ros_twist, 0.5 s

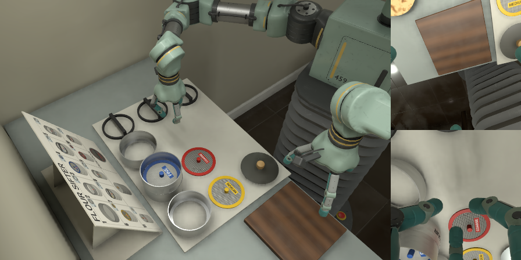R 418 -431 1000, 0 0 -100, -57 82 0, 37, tips 0 -26 146, 23 13 147, -23 13 147. L 449 52 1140, 0 0 -100, 0 -100 0, 142, tips 0 82 147, 71 -41 147, -71 -41 147. Base. Camera 942 74 1795, -50 -39 -77, -62 78 1

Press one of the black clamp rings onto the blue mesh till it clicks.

right_twist: {linear: {x: -0.207, y: -0.122, z: -0.056}, angular: {x: 0.00, y: 0.00, z: 0.80}}
right_gripper: {position: 0.037}
right_thumb: {thumb_x: 0.000, thumb_y: 0.000, thumb_z: 0.000}
right_index: {index_x: 0.000, index_y: 0.000, index_z: 0.000}
right_middle: {middle_x: 0.000, middle_y: 0.000, middle_z: 0.000}
left_twist: {linear: {x: 0.000, y: 0.000, z: 0.000}, angular: {x: 0.00, y: 0.00, z: 0.00}}
left_gripper: {position: 0.142}
left_thumb: {thumb_x: 0.000, thumb_y: 0.000, thumb_z: 0.000}
left_index: {index_x: 0.000, index_y: 0.000, index_z: 0.000}
left_middle: {middle_x: 0.000, middle_y: 0.000, middle_z: 0.000}
cmd_vel: {linear: {x: 0.000, y: 0.000}, angular: {z: 0.000}}
